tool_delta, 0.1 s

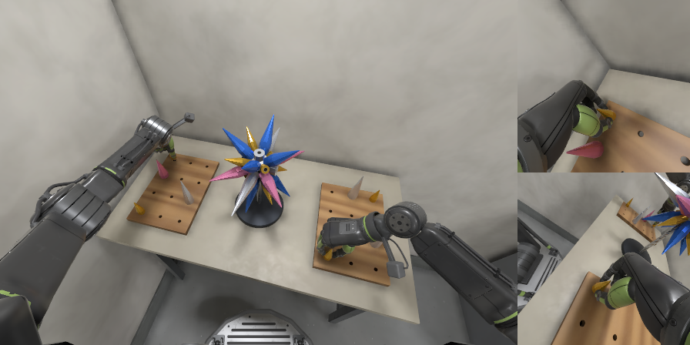R 190 628 214, -2 100 -8, -97 0 25, 5, tips 15 33 124, 16 61 125, 7 44 71, -10 40 63, -21 39 56. L -317 622 573, 6 100 3, 64 -1 -77, 5, tips 15 -33 124, 16 -61 125, 7 -44 71, -9 -40 63, -20 -39 56. Base. Head 0 52. Camera 1417, 0 79 61, 100 0 0

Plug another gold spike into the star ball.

R500501479500501500495t501512496i502490497m500500498r500500497l501501498 L498519467494508498495t501488496i502511496m500500498r499500497l500500498 B500500500 E500500
